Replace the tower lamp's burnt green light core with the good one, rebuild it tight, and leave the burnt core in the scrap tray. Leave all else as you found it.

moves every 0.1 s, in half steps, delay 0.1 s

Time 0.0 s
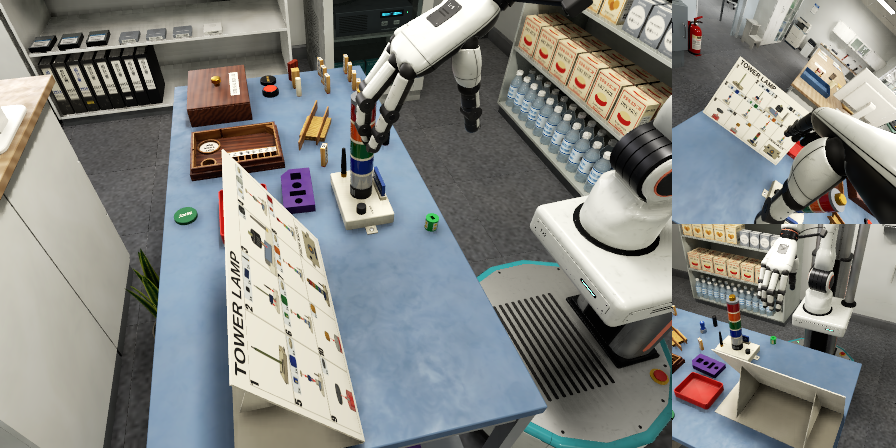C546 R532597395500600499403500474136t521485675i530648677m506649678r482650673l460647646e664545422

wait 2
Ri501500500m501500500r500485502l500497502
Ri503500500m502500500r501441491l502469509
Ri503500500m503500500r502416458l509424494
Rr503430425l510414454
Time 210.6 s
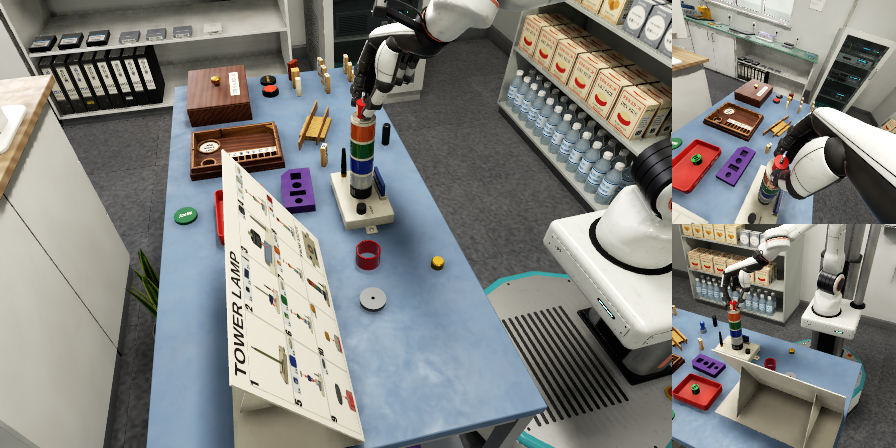C546 R513613442467594493480500598020t522546677i534587679m509588678r486561580l469559573e647544408

hold
hold
R501500498
hold
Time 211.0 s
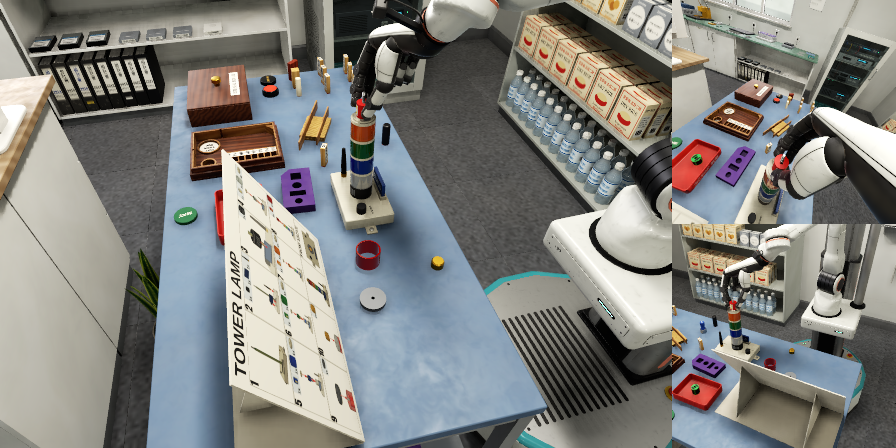C546 R513613442467594493480500598019t522547677i534587678m509588677r486561579l469559572e647544408

hold
R502502501
hold
hold
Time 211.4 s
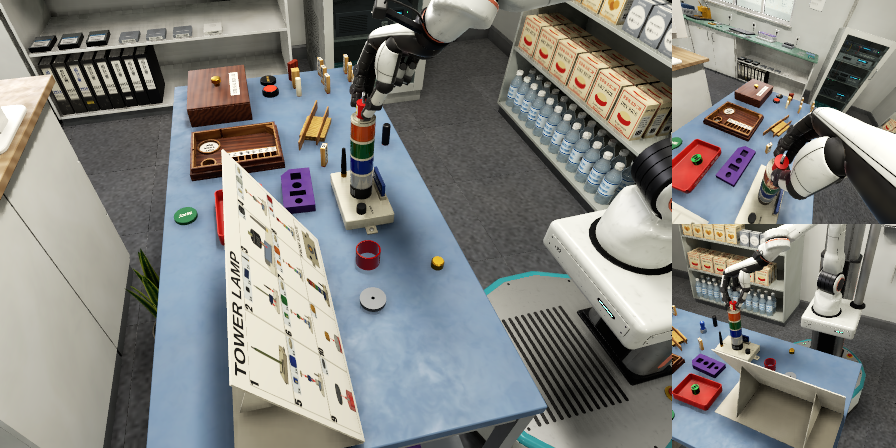C546 R513614442467594493479500598019t521547677i534587678m509588677r486561579l469559572e647544408

Rt501507498i498493498m500497499
Rt501508498
Rt501509498
R501500498t501507498i499494498
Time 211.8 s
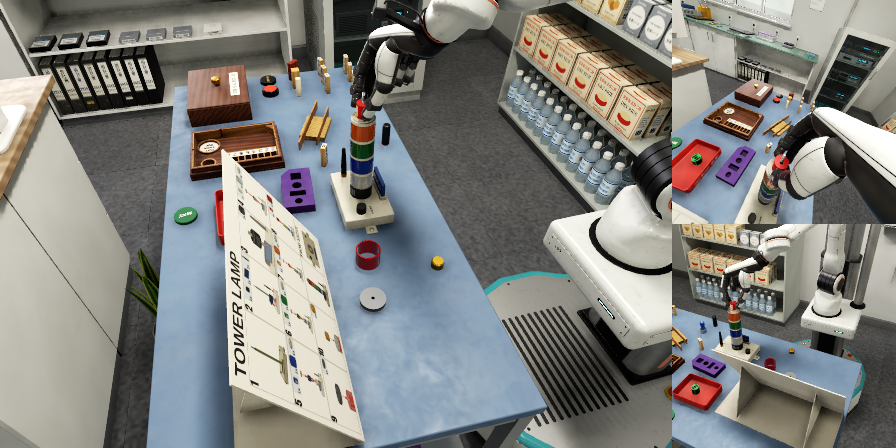C546 R512614442467594493480500598021t521546677i534588679m509588678r486561579l469559572e647544408

Rt500502500i500498500m500499500
Rt500499500i500501500m500501500
R503498499t500498500i500501500
Rt500498500i500502500m500502500
Rt500497500i500502500m500503500
R506498502t500494500i499506500m500506500r500499502l500499502
R531492507t500489500i499511499m500512500r500500505
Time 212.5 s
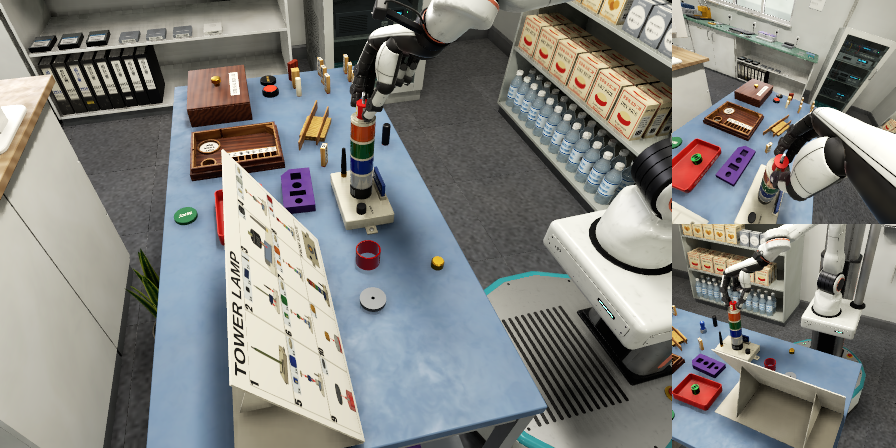C546 R513614442467594493479500598027t521543677i534591679m509591678r486561579l469559572e648544408

R558484510t500486500i500514499m500515500r500498505l500499506
R564472500501500496500t500486500i500513500m500513501r500495506l502496506
R557472483503502491500m500507500r500496506l502498508
R556504463502506488500i500503500r500498505
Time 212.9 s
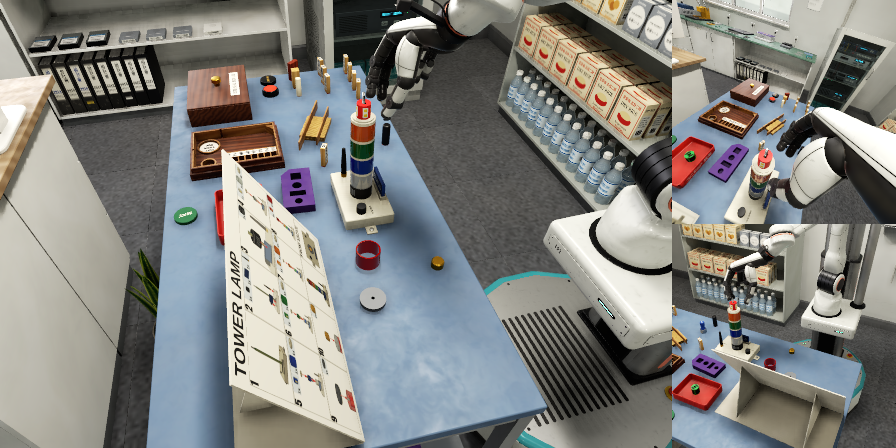C546 R522611442467594493479500598055t521529677i534605678m509606678r486558585l469557578e657544407

R560546447503510486500r500500503l500501504
R561570439503512486500r500500503
R554572439501510485500l500500502
R538578435502502484500r500501502
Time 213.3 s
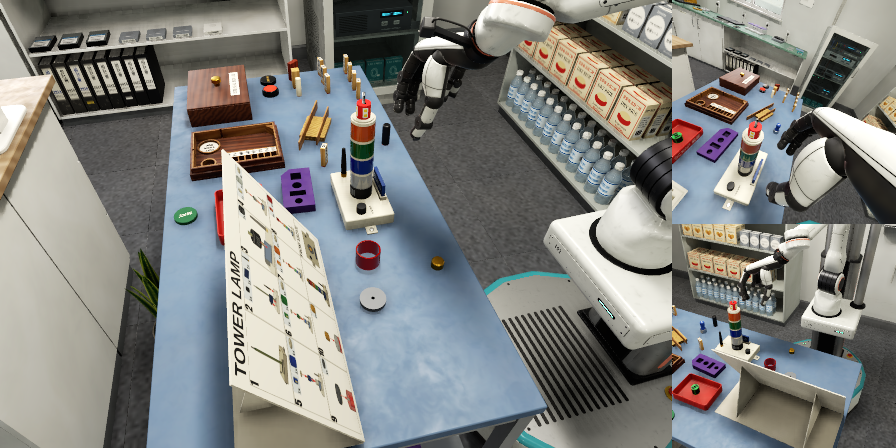C546 R537620431476597498487499599062t521524677i534608678m509608678r486556592l469556584e663544409

R516584433504492482500r500501502
R490584435504480484500
R467580439504470484500
R451570448503466486500
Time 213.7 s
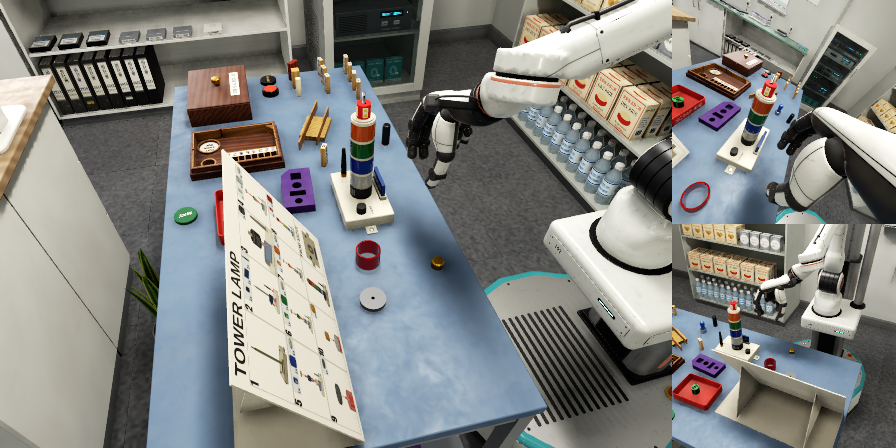C546 R539638417487599500478497597062t521524677i534608678m509608678r486557594l469556585e653544408

R442562455502464490500
R440556459501462492500
R440552461501462492500
R445548463500468494500
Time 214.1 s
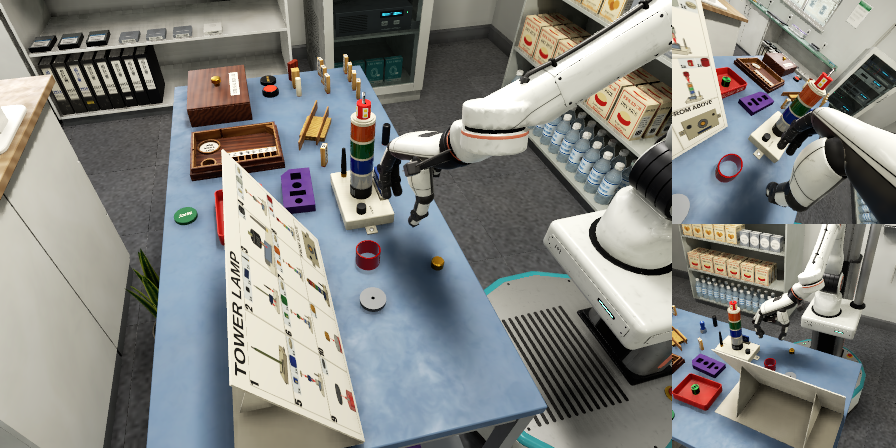C546 R527651407496600501452497588062t521524677i534608678m509608678r486557594l469556585e638545404

R457538472501474496500
R476520485500484500500
R491504495
hold
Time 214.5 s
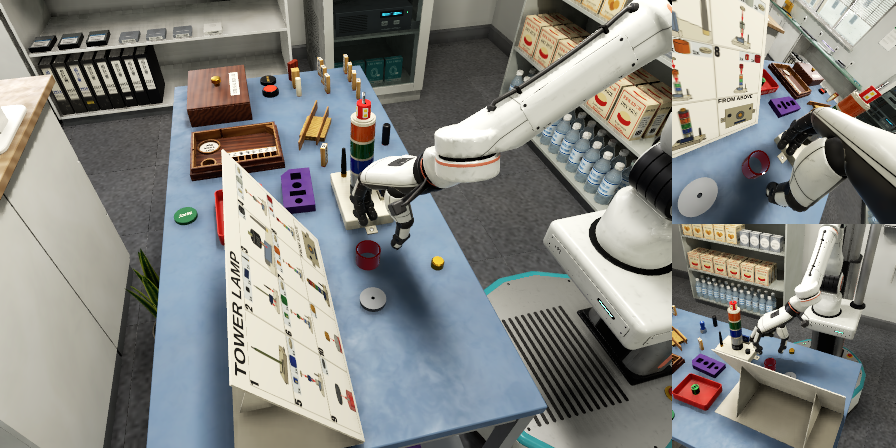C546 R520658402500600502439498579062t521524677i534608678m509608678r486557594l469556585e632546402

hold
hold
hold
R486516491t500503500i500499500m500499500
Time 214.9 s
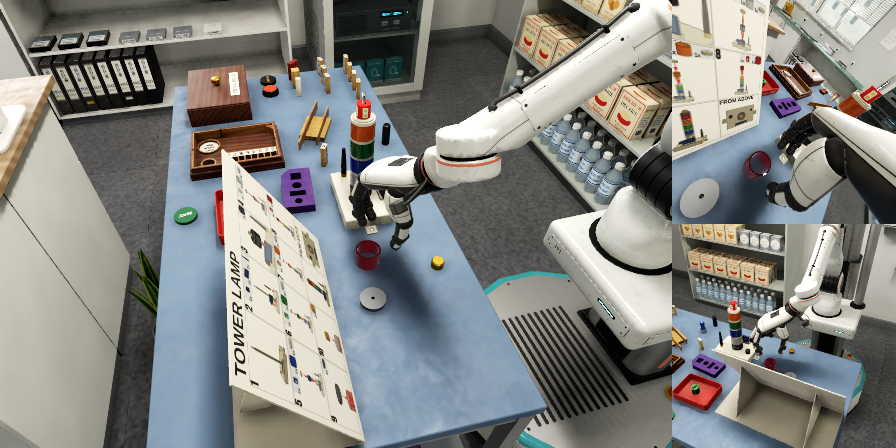C546 R520658402499600501439498579062t521524677i534608678m509608678r486557594l469556585e632546402

R475532480t500507499i500497500m500498500r500500498l501500498
R475538480t500501500i500499500m500499500r499500500l501500500
R483532488
R490530492r500500501l500500501
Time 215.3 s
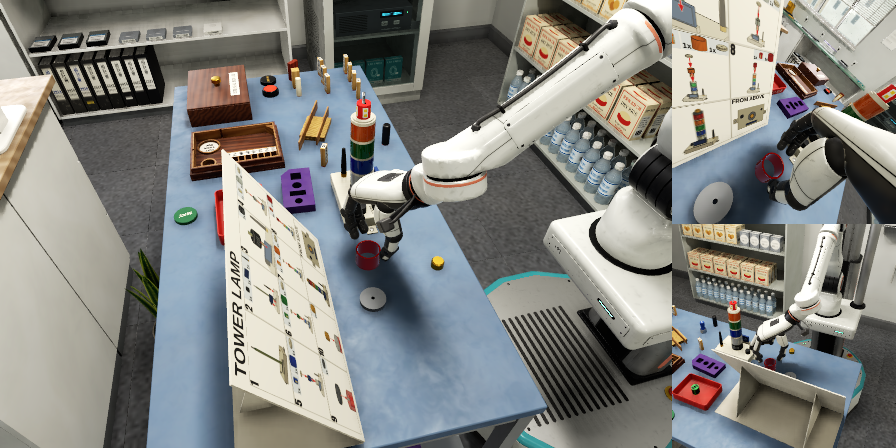C546 R515664399499600501439498579057t521528677i534606678m509607678r486557593l470556584e626548400

R494528494
R499516497
hold
hold
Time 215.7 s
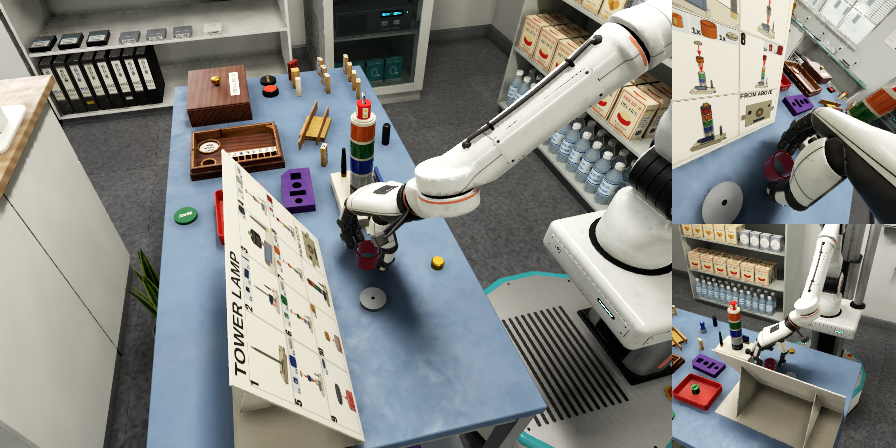C546 R513669398499600501439498579059t521526677i534607678m509607678r486557594l470556585e621550398

hold
Rt500504500i500497500m500498500
Rt500506500i500495500m500496500
Ri500495500m500496500
Rt500505500i500495500m500496500
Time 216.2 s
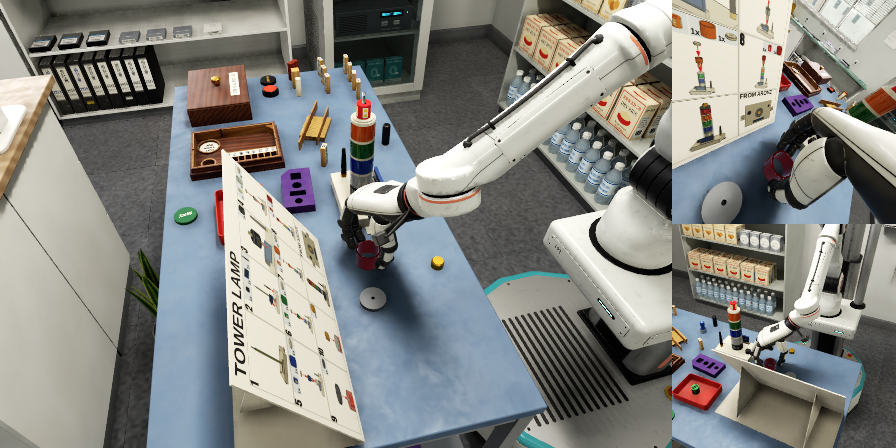C546 R514669398499600501439498579052t521530677i534603678m509604678r486557594l470556585e622550398

Rt500505500i500495500m500496500
Ri500495500m500496500
Rt500500499i499500500m500496500
Rm500496501
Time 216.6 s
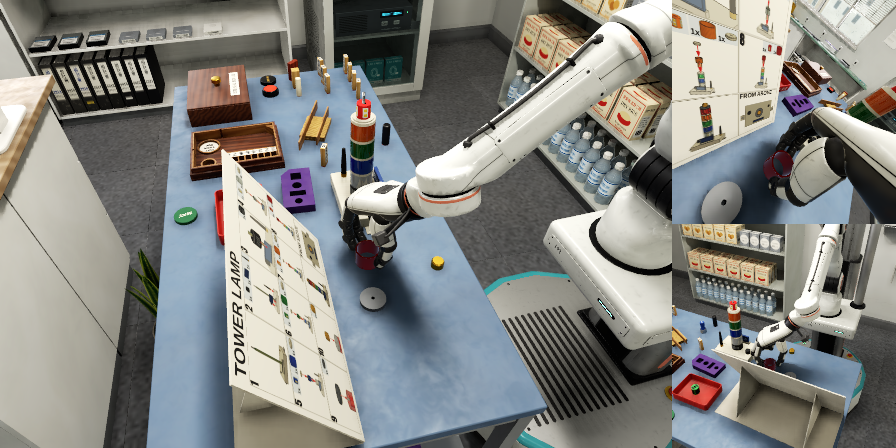C546 R514669398499600501439498579044t521534677i534599678m509600678r486557594l470556585e622550398

R500500500t500502499i500499499m500501500
Rt501507499i500496499m500500499r500500499l500500499
Rt501511499i500495500m500498499r500500496l501500496
Rt501512499i499494500m500496499
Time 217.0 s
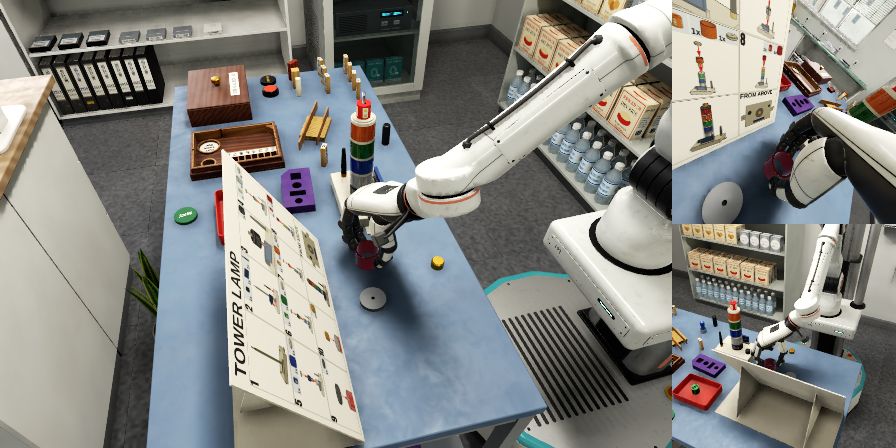C546 R513669397499600501439498579043t521535676i534599678m509599678r486557592l470556583e621550398

R502494501t501510498i499494499r500500496l501501496
R501474503r500500496l501501496
R501450503r500500496
R502424501m500496499r500501496l500501497
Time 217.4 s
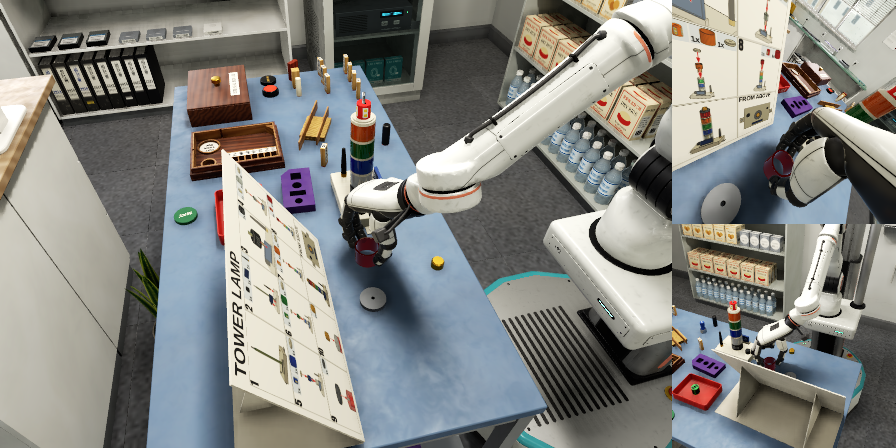C546 R513666398499600501439498579042t521535676i534599678m509599678r486557587l470557579e622549398

R500406500r500501496l500501497
R500396500
R501396503501500498500r499501496l500501497
R501396503
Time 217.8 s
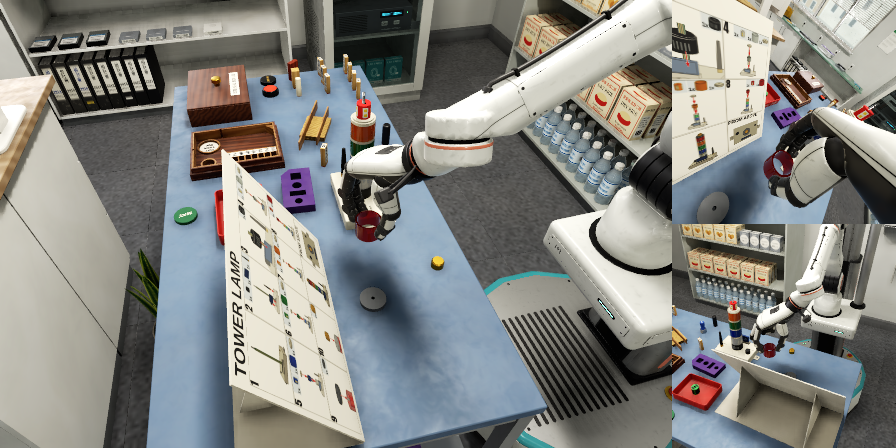C546 R513645397498600501439498579042t521535676i533599678m509599678r486558583l470558575e630547401

R500396500
R500396500r500502499l500501498
R501396503
R502398507
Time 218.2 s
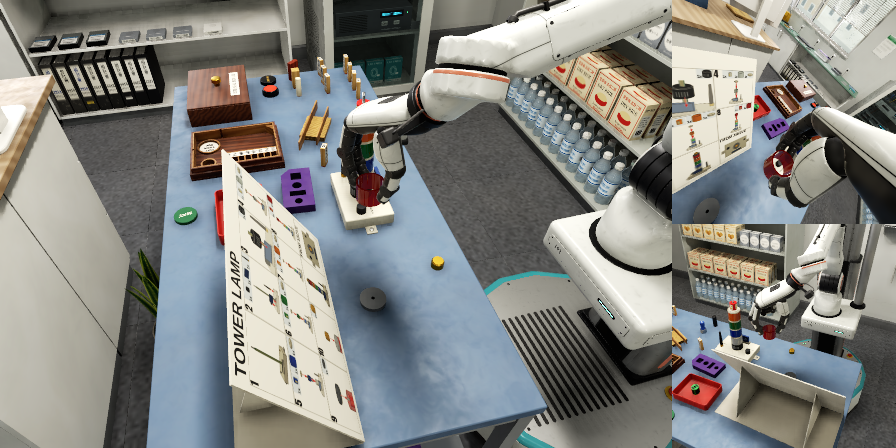C546 R513623398499600501439498579042t521535676i533599678m509599678r486559580l469559573e636545403

R502400513r499502499
R505404534
R507418556
R510438578
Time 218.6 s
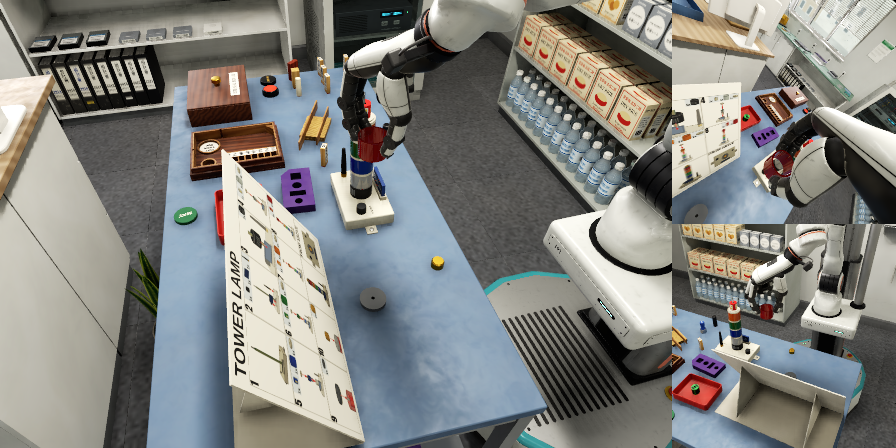C546 R514600405499600501439498579042t521535676i533599678m509599678r485561579l469560572e639545404

R511460591
R512470600
R514476601
R514480601
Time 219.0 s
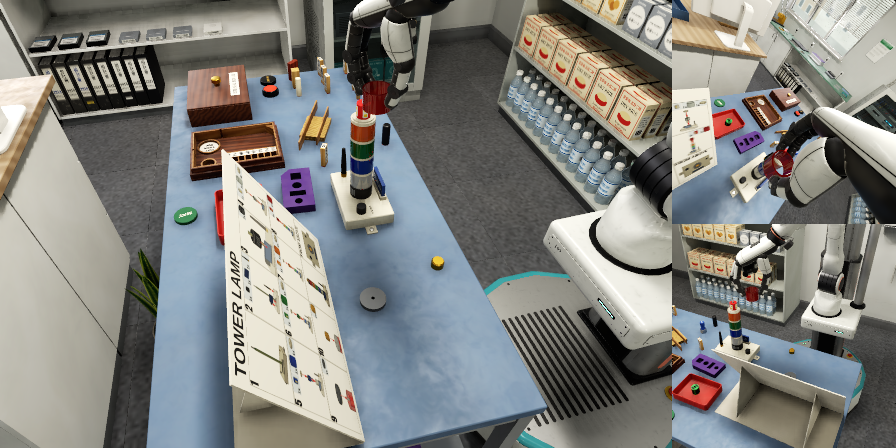C546 R517593425499600501438499579042t521535676i533599678m509599678r485561579l469560572e644544407

R514482601
R513492594
R510504583
R508520554
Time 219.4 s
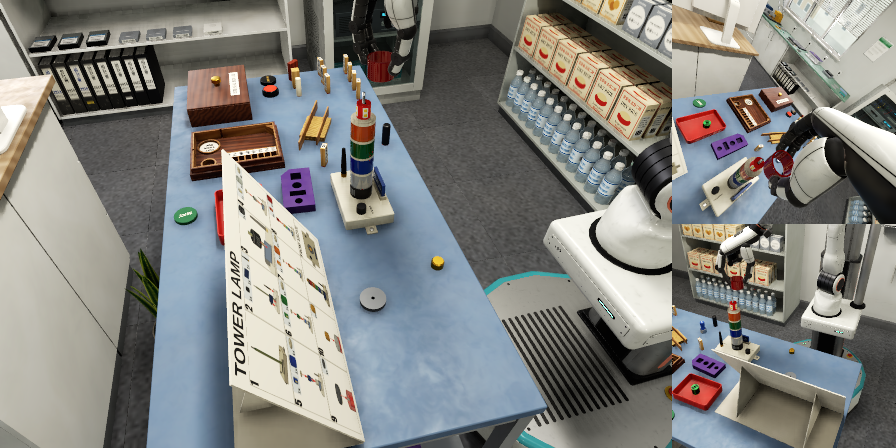C546 R519591443499600500438499579042t521535676i533599678m509599678r485561579l469560572e645544408

R506532525
R502524505
hold
hold
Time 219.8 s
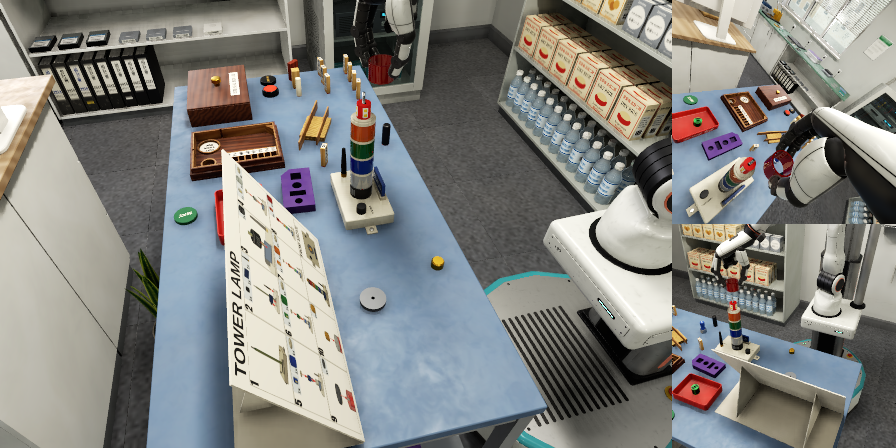C546 R520596449499600501439498579042t521535676i533599678m509599678r485561579l469560572e646544409

hold
hold
R485500484
R469502469
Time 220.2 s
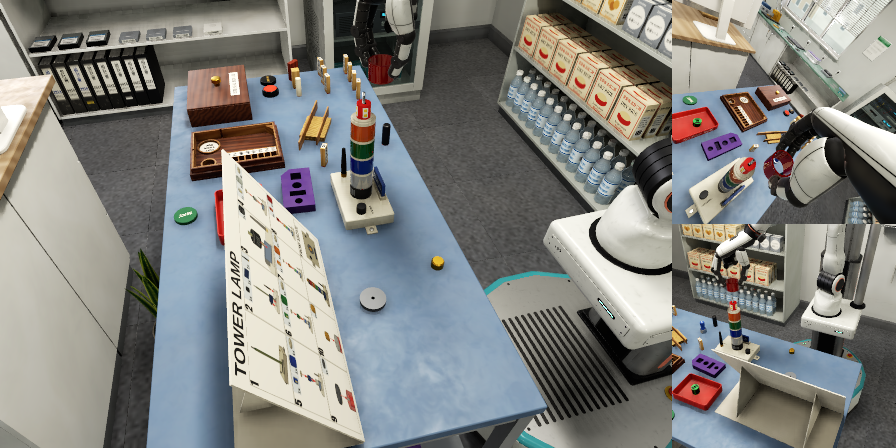C546 R519595448498600501439498579042t521535676i533599678m509599678r485561579l469560572e645544409

R464510465499500502500
R467518469
R479532482t500509499i499493499
R494544494
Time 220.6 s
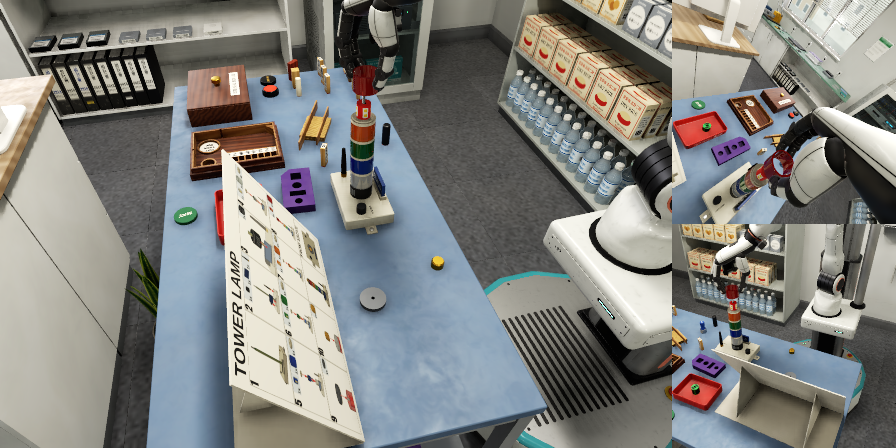C546 R512599442498600501439498579042t521535676i533599678m509599678r485561579l469560572e640545409

R503546499
R502542501
R502534501
R502522501
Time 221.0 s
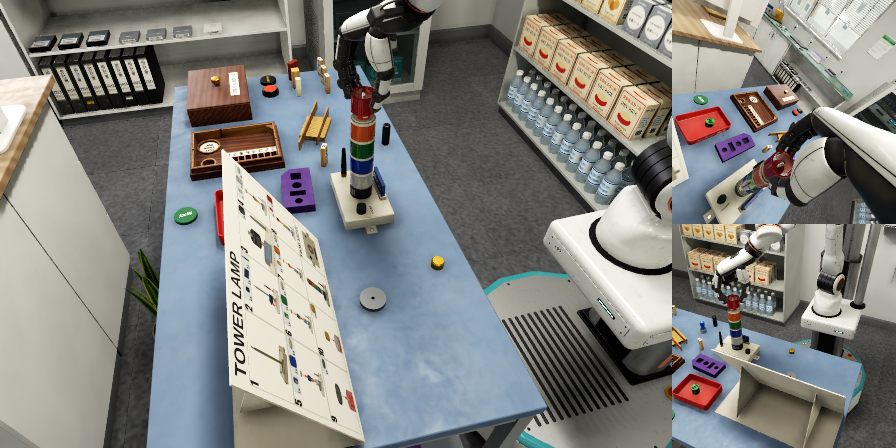C546 R512609441498600501439498579042t521535677i533598678m509598678r485561579l469560572e640545409

R502516501
R502512501
R502508501
hold
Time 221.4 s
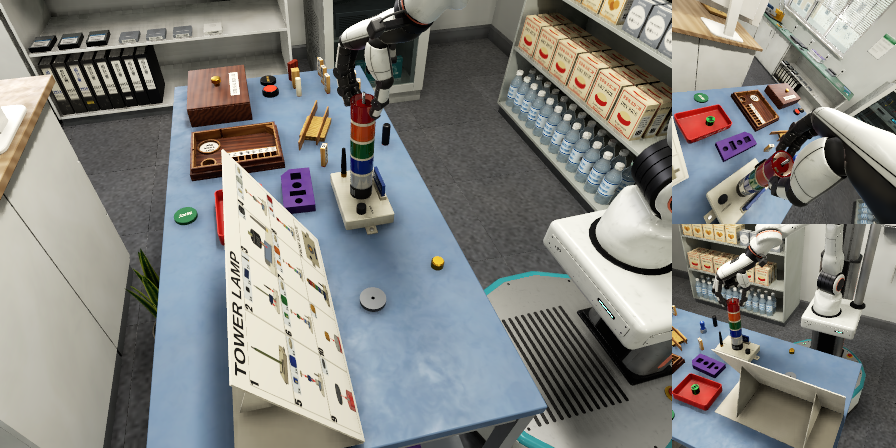C546 R511612441497600501439498579042t521535677i533598678m509598678r485561579l469560572e640545409

hold
Rt501505499i500497499m500498499
R503502499t500501500i500500501m500500501
Rt500499500i500501500m500501500
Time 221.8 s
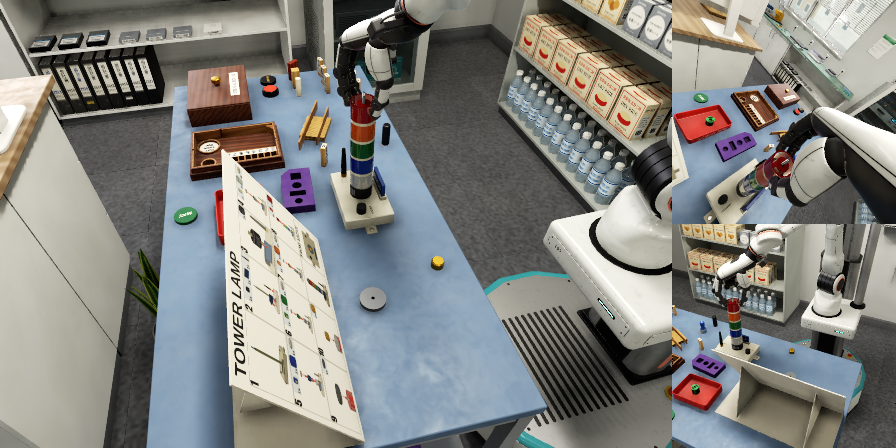C546 R511612441497600501439497579043t521534677i534598678m509598677r485561579l469560572e640545409

R502500501t500498500i500502500m500502500
Rt500498500i500502500m500502500
R502494501t500497500i500503500m500503500
R502476501t500492500i500508500m500508500r500497504l501498505
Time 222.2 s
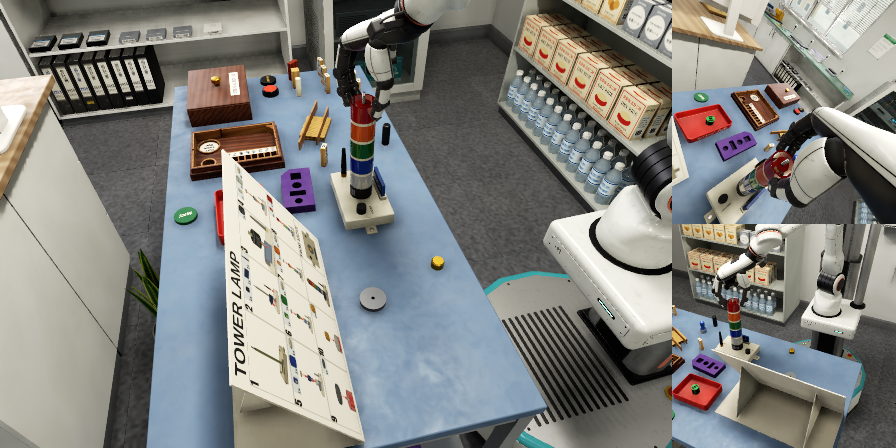C546 R512612441498600501439498579048t521531677i534601679m509601678r485561579l469560572e640545409

R502456501t501491500i500509500m500510500r501496505l500498505
R505446504m500507500r500498509l501497508
R512446509i500503499r500499505l500499505
R523456519r500500504l500500504
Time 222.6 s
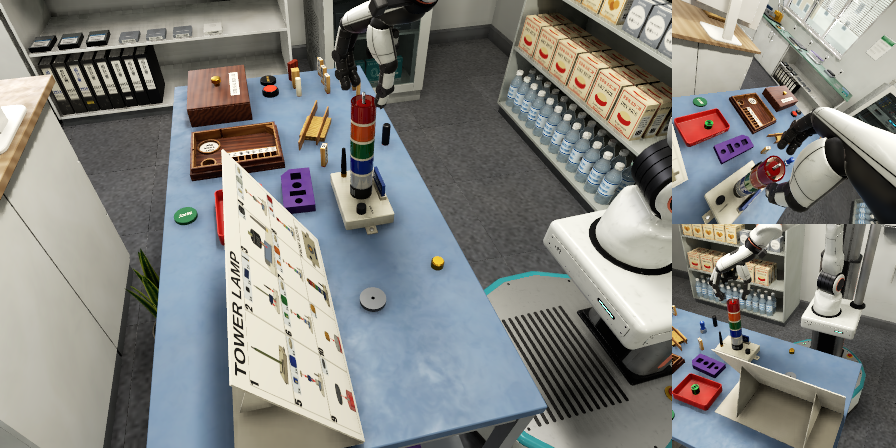C546 R513602442497600501439498579066t521523677i534610678m509610678r486558588l469556580e641544409

R533468527r500500503l501500502
R536476530r500500503l501500502
R531480526r500500503l501500502
R518490515r500500503l500500502
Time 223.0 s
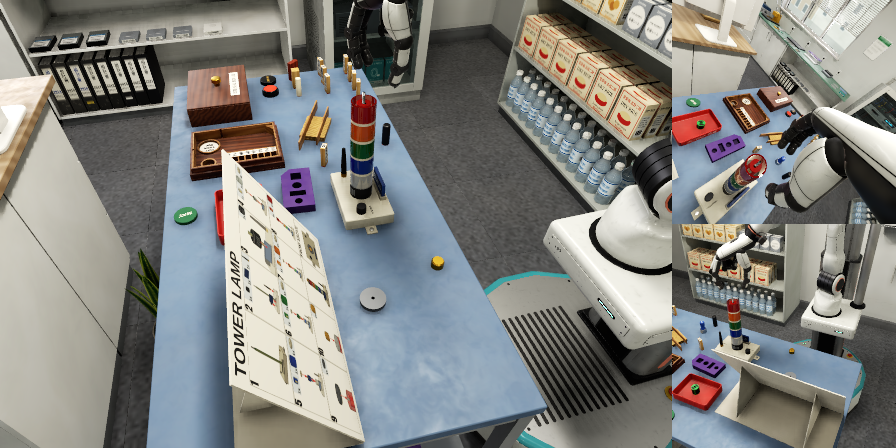C546 R519596448497600501439498579066t521522677i534610678m509610678r486557591l469556582e645544409

hold
Rl501499501
R500500500l501499501
hold
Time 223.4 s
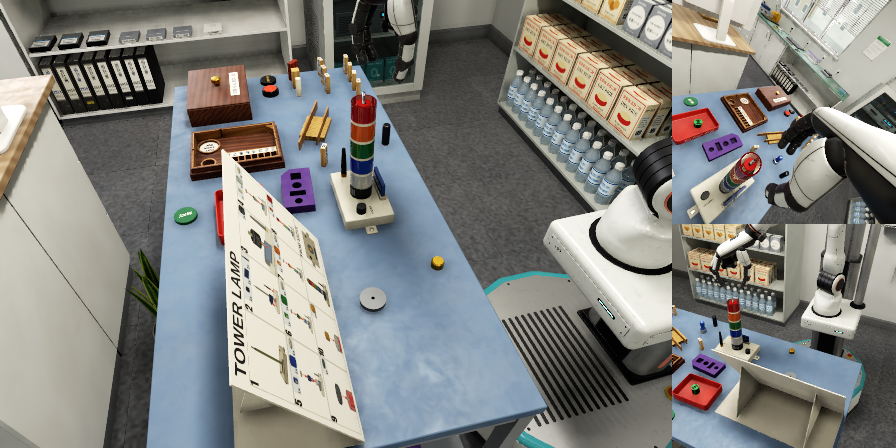C546 R520596449497600501439498579066t521522677i534610678m509610678r486557593l470556584e647544408

Rt500496501i499506502m500494498
Rt500485502i496518503m498471482
Rt500472500i493530500m499460460
Rt500469497i491528497m500462441
Rt500477497i492519496m503482450
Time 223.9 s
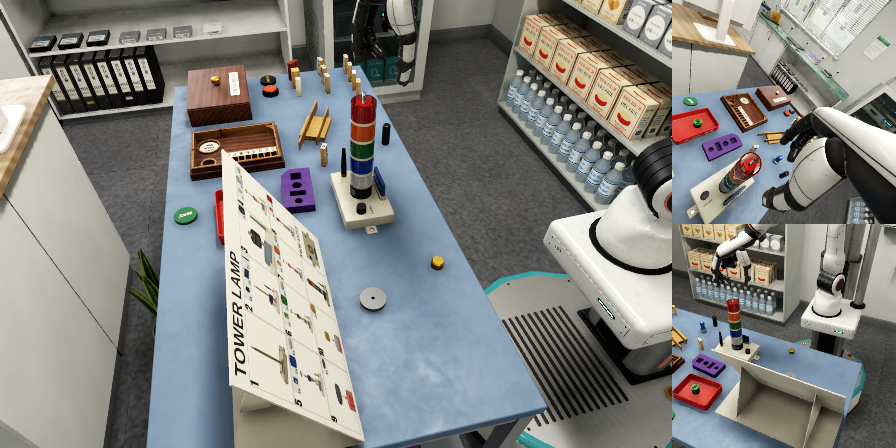C546 R520596449498600501439498579082t521501678i528635680m506573647r486557594l470555585e647544408

Rm501494471
Rm500499489
hold
R501496498t500507502i500497501m500500499
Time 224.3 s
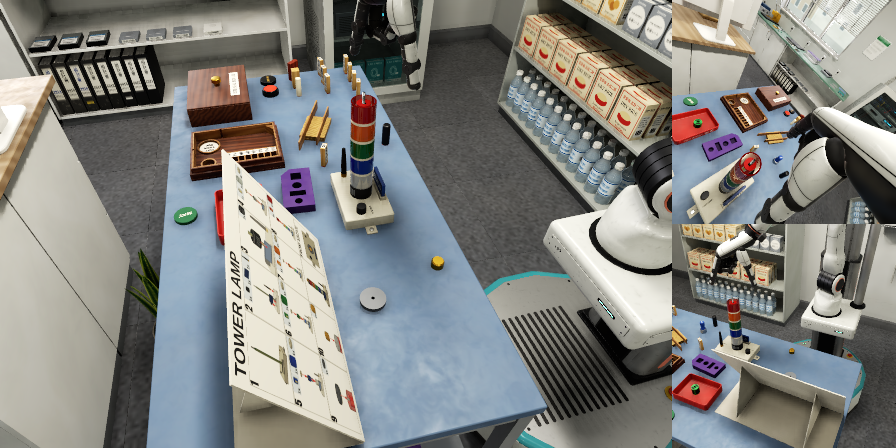C546 R520596449498600501439498579100t521484675i522648676m509562606r486557594l470555585e647544408

R490482486500496500500t500512502i499492502
R479474471500492500500t500513501i499489501
R463502450500486500500t500511500i500489501
R453540436500480500500t500509500i500489500
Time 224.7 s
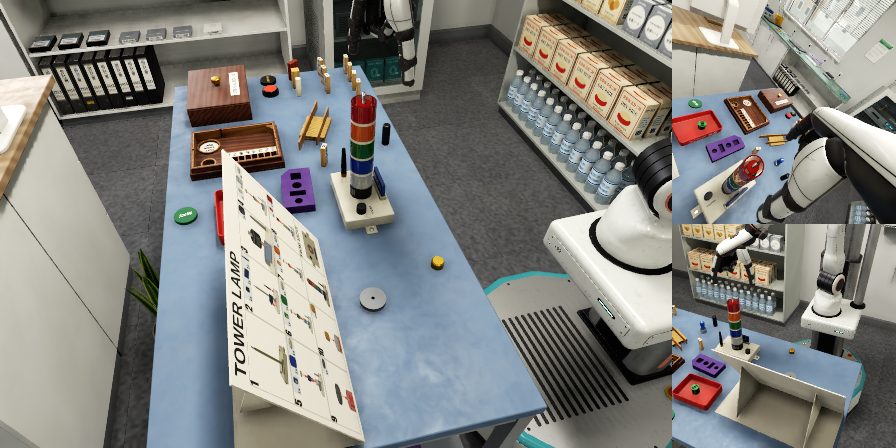C546 R517592444497600501436498576081t522497677i521638678m509562606r486557594l470555585e644544409

R448562428498478499500t500511500i500488500
R448562426498480499500t500511500i500489500
R453562425499482502500t500510500i500489500
R461562426499484502500t500509500i500489500
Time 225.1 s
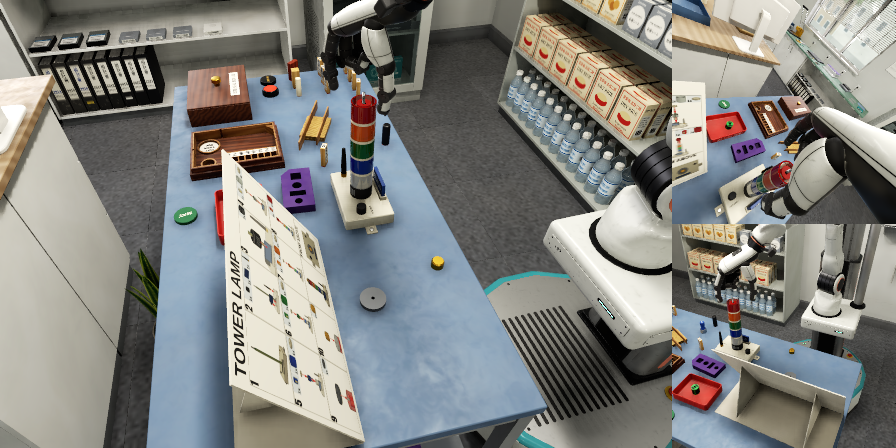C546 R505605429499600501425499566061t522510677i521623678m509562606r486557594l470555585e636545408

R473564422497488501500t500509499i500489495
R484568420t500509495i500488487
R500568419499500504500t500508490i500495492
R512568419499504502500t500505492i500497493
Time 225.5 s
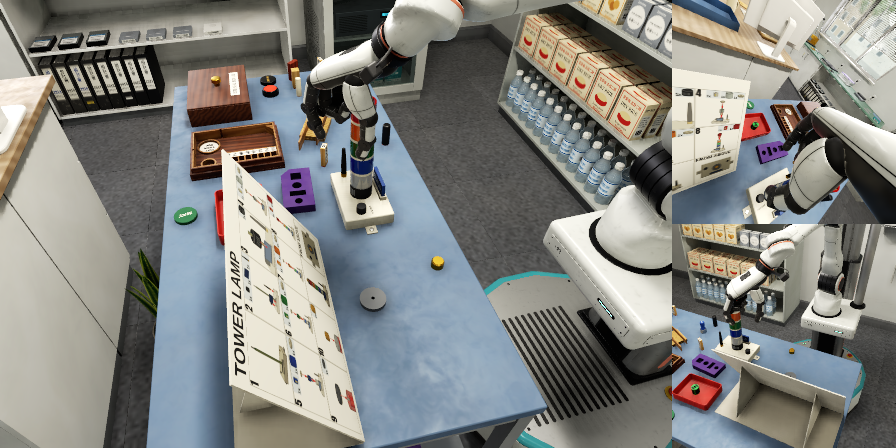C546 R500620412499600501420499561040t522522674i521607669m509562606r486557594l470555585e631546405

R528564423499512502500t500499500
R538562424497516501500t499500500
R548560426498520499500t500502497i500500501
R551560429498522499500t500506495i500497500m500500498r500500499l500500499
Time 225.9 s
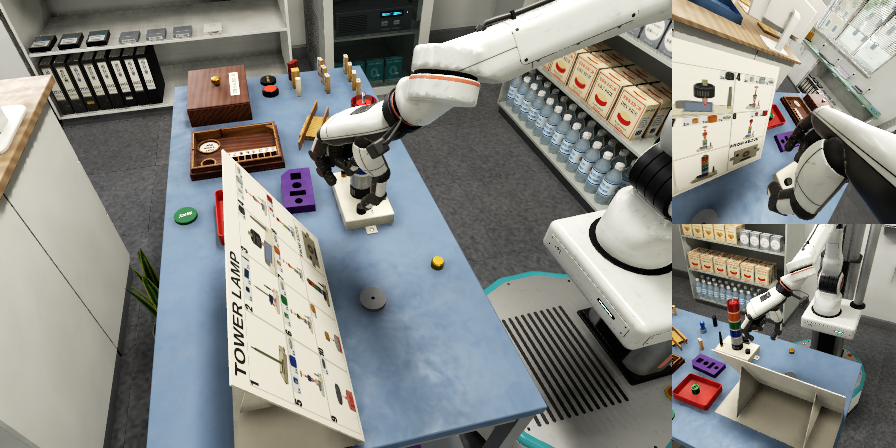C546 R504632397498600501425498567038t522524670i521606665m509562606r486557594l470555585e631546402

R552564432498522499500t500501496i500500499m500500499r500500501l501500500
R550568437499520497500t500500501i500499499r500499500l500500499
R541580447499518497500t500498498i500502500m500500501r500500501l500500501
R530588460499514497500
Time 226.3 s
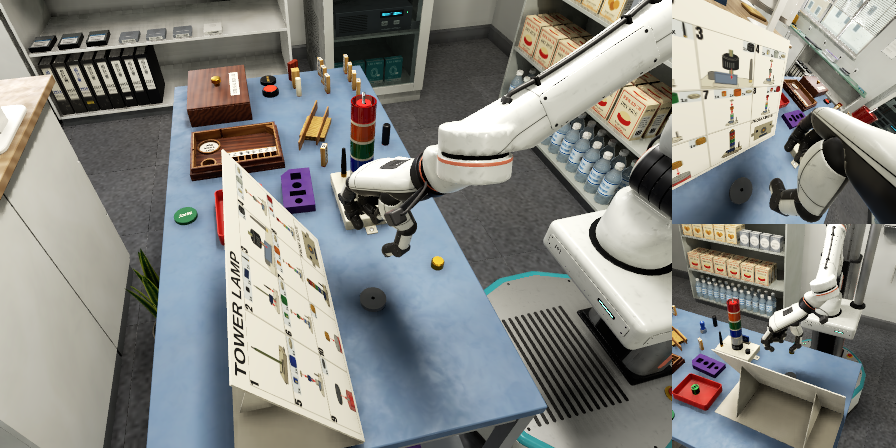C546 R516649380498600501439498579035t521527666i522605665m509562605r486557594l470555584e628548396

R518582479t500500498
R509560493499502497500
R504532499
hold
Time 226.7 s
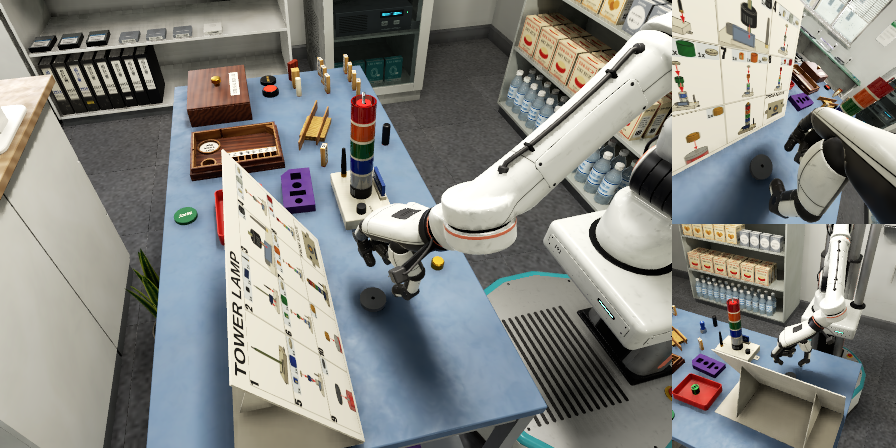C546 R520665376499600501443499582035t522527664i522606665m509562605r486557594l470555585e622550392

R501498503
hold
hold
hold
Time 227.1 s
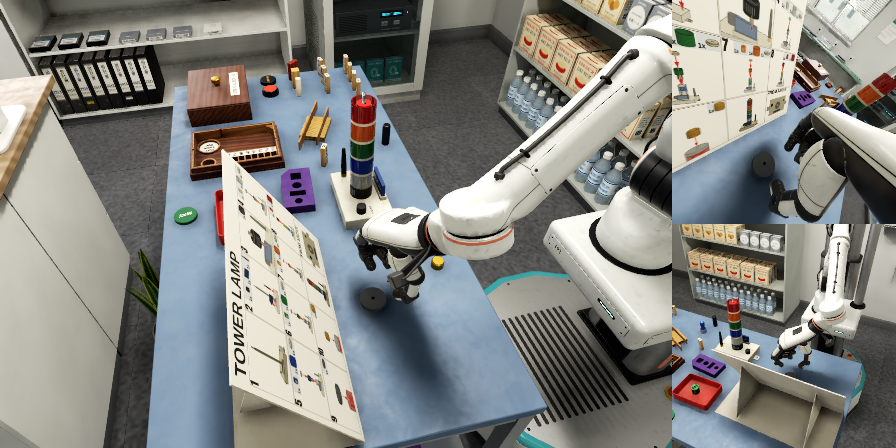C546 R520665376500600501443499582035t522527664i522606665m509562605r486557594l470555585e622550392

hold
R499496502
hold
R501498503
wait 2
R490514492
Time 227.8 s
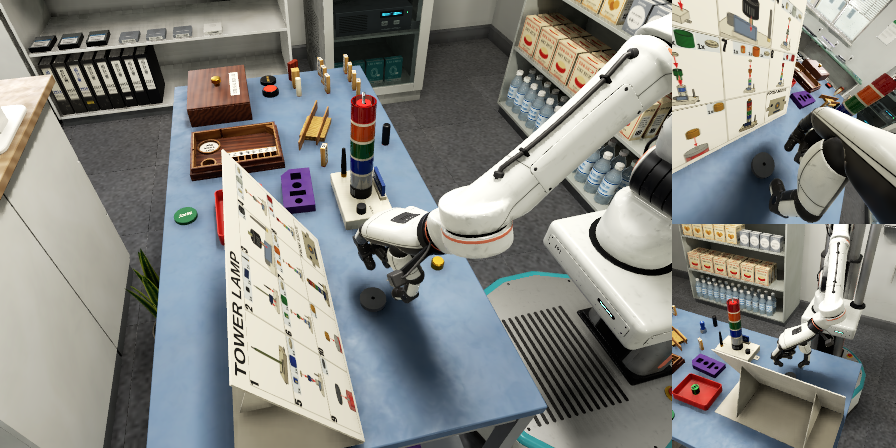C546 R519665376500600501443499582035t522527664i522606665m509562605r486557594l470555585e622550392

R482528485
R480534484502500501500
R484526490
R493514495
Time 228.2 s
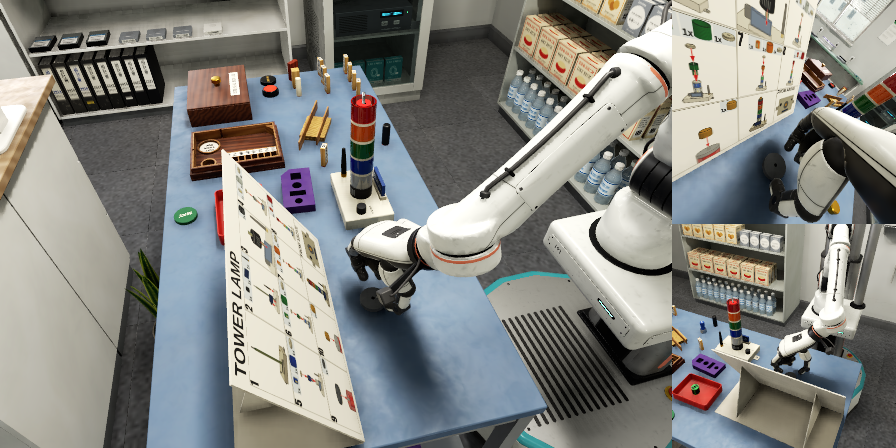C546 R515671373500600502443498582035t522527664i522606665m509562605r486557594l470555585e616554388

hold
hold
R502504501
R503510503499500502500
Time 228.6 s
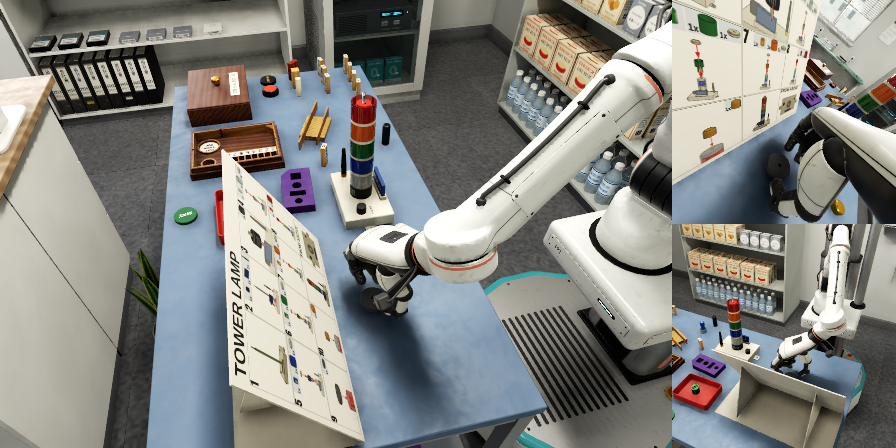C546 R515672372499600501443498582035t522527664i522606665m509562605r486557594l470555585e616554388

R503512503
R501510503
R502508501
R502508501
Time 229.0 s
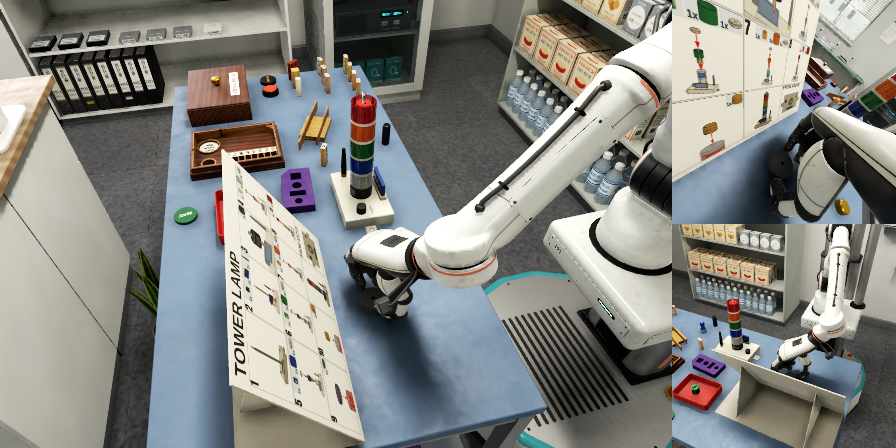C546 R515675373499600501443498582035t521527664i522606665m509562605r486557594l470555585e615555387

hold
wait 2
Rt500501500i500499500l500500499
Rt501505500i501495499m500500498r500500498l501500498
Rt501510498i501490497m500499495r500500496l501500496
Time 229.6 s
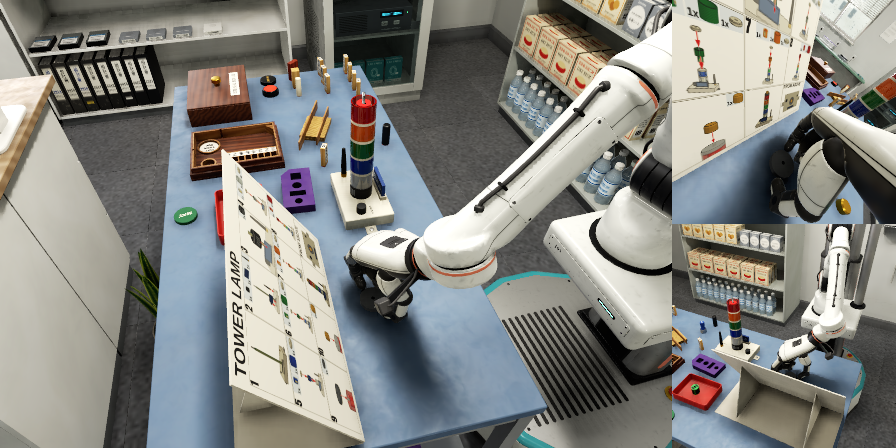C546 R515675372499600501443499582034t521528663i522605665m509562605r486557594l469555585e615555387

Rt502514497i502487496r500500496l501501496
Rm500500495r500500496l501501496
Rt501509497m500500495r500500496l501501496
R501502503i501492497r500500496
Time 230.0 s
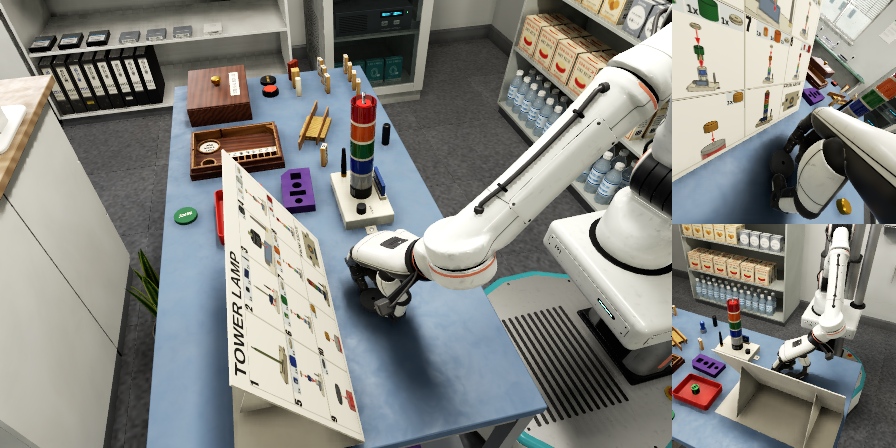C546 R515676372499600501443498582025t522534662i523599663m509561599r486557589l470556580e615555387

R501504503t501508497m500500496r500501496l500501497
R502504501i501492496m500500496r500501496l500501497
R502504501t501508497m500500496r500501496l500501497
Rt501507497i501494497m500501496r499501496l500501497
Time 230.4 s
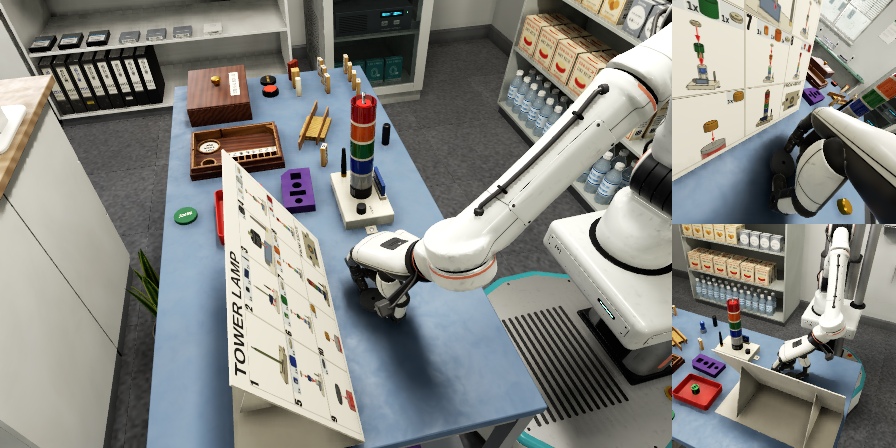C546 R515676373498600501443498582025t522534660i523599662m509561593r486558584l470558576e614555387

Rt501505498i501496498
Rt501503499i500498499m500502498r499502498l500501498
R501502503t501505499i501495499m500502498l500501499
R502506501502500501500t501506499r500502499
R502506501t501507497i501494497r500502499
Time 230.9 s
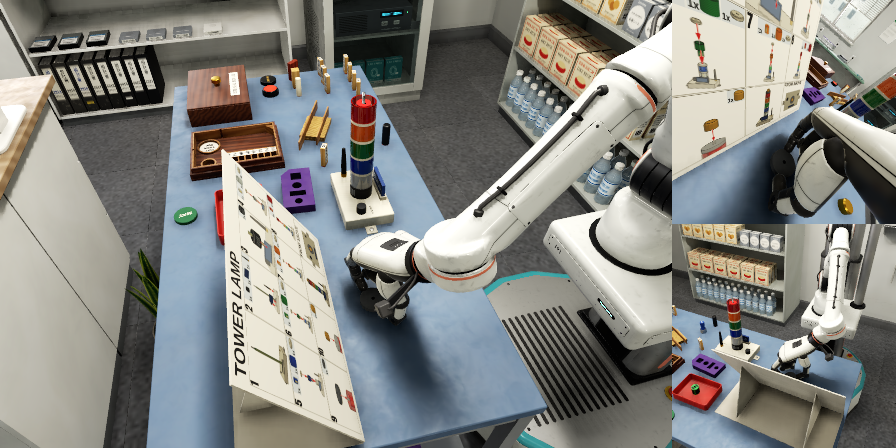C546 R515677373498600501443498582027t522533659i523599661m509564589r486560580l469559572e614555387

hold
R501506503i501494497
Ri501494497
Rt502507498
